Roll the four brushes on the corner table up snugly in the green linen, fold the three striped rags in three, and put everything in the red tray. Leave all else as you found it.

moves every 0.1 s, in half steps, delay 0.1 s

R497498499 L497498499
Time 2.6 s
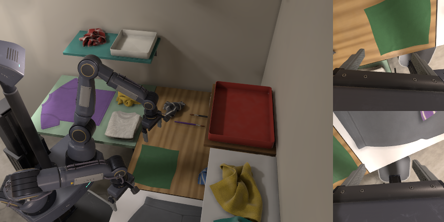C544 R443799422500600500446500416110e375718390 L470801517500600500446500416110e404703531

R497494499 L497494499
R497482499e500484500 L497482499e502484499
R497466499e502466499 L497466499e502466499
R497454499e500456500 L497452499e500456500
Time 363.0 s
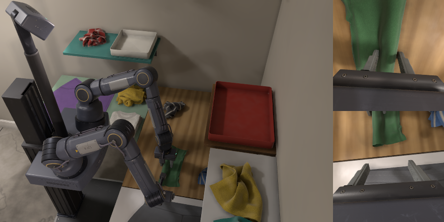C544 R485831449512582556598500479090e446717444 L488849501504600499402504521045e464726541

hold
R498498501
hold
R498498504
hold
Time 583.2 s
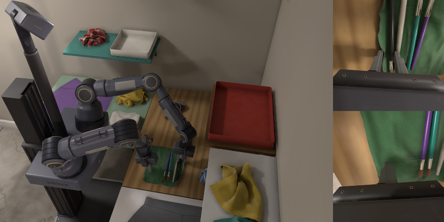C544 R466849493514599497597486480000e450725453 L508847507487599502403487521025e471746554

L508510498
L508510498
L508510498
L508508498
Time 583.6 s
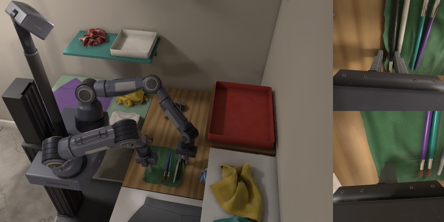C544 R466849493514599497597486480000e450725453 L511847507487599503403487521025e471747553

L505498501500500496500
L501484506
L501472509499500494500
L502466508499500494500
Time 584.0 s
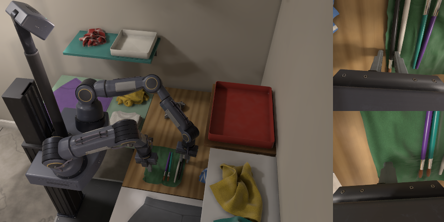C544 R466849493514599497597486480000e450725453 L512845508489599502403489521025e471746553

L501468506499500494500
L501470506500500496500
L500482504
hold
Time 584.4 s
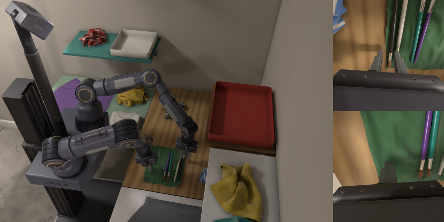C544 R466849493514599497597486480000e450725453 L513839509493600502402493521025e470740556

L497498499
hold
L498500504499500498493
L497502523
L496504544500500496487e497496537
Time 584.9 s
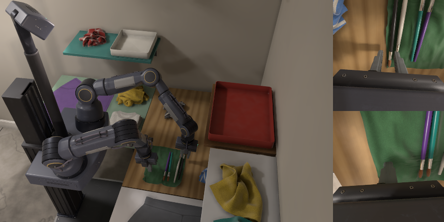C544 R466849493514599497597486480000e450725453 L512839510494600501402494521025e469739556

L498504562500500496500
L498504567500500496495
L500506561500500496500
L499508548500500496500
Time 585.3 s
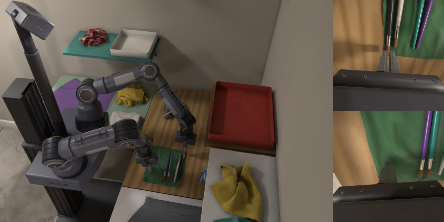C544 R466849493514599497597486480000e450725453 L512840522497600501402497521004e468737566

L501512537500500496500
L502514527498500497495
L500518516
L500518512501500497500
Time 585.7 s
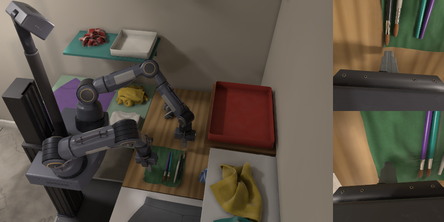C544 R466849493514599497597486480000e450725453 L513843530499600500402499521000e467737571

L500516504
L499512498
L498510497
L498508497
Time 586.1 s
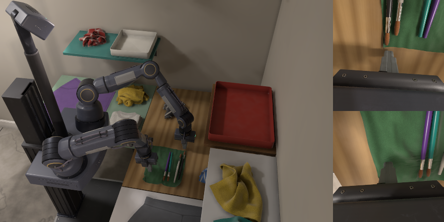C544 R466849493514599497597486480000e450725453 L513847531500600500402500521000e467739571

L497504495
L498500492
L495498489
L494498487
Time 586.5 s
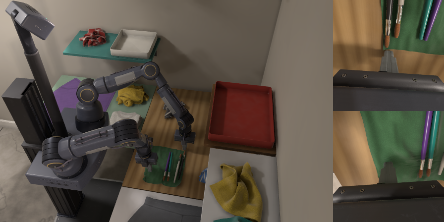C544 R466849493514599497597486480000e450725453 L513848530500600500402500521000e467739571

L496498486
L495498484
L495498484
L494498483
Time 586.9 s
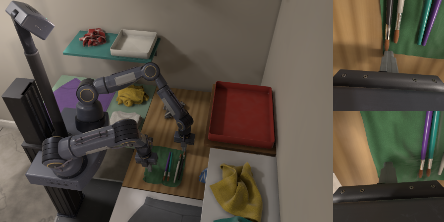C544 R466849493514599497597486480000e450725453 L512848527500600500402500521000e468739569

L495498484
L495498484
L497500488
L495500489
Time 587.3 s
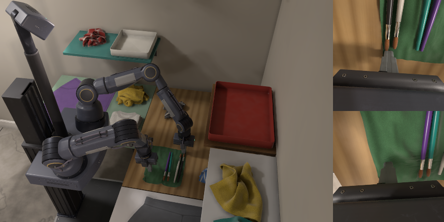C544 R466849493514599497597486480000e450725453 L511848523500600500402500521000e468739567

L495498491
L497498495
L501496502
L501494506
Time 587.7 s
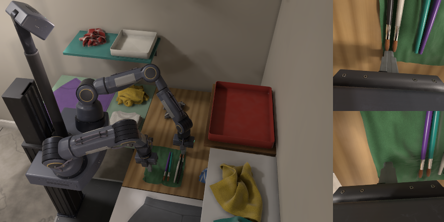C544 R466849493514599497597486480000e450725453 L511848522500600500402500521000e468739565

L502490511
L502488508
L505482497
L505478485
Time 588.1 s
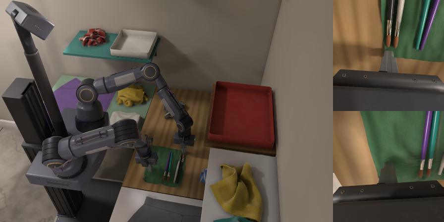C544 R466849493514599497597486480000e450725453 L512846524500600500402500521000e468738567

L504476476
L503476475e501500490
L502484485
L500494496
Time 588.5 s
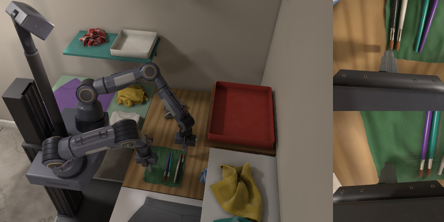C544 R466849493514599497597486480000e450725453 L513841519500600500402500521000e468737565

hold
hold
L497502472
L496504439
L493504420
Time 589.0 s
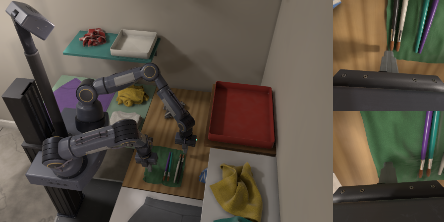C544 R466849493514599497597486480000e450725453 L513841517500600500402500521000e468738563

L492502418
L494504429
L496506447
L496510467
